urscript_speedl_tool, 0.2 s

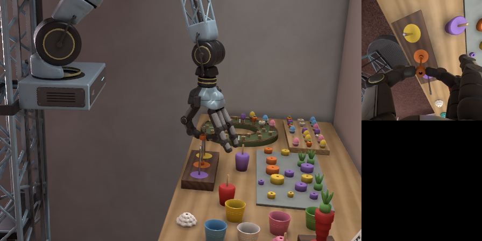R 93 514 1495, 0 100 0, 86 0 -51, 19, tips 0 -25 157, 30 98 175, 0 17 160, -30 102 174. Base. Camera 636, 1 29 96, 100 -3 0

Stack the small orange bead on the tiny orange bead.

speedl(in_tool([0.001, 0.001, 0.138, 0.00, 0.00, 0.00]), a=5)
rq_move(248)
set_thumb([0.000, 0.000, 0.000])
set_index([0.000, 0.000, 0.000])
set_middle([0.000, 0.000, 0.000])
set_ring([0.000, 0.000, 0.000])
set_base([0.000, 0.000, 0.00])
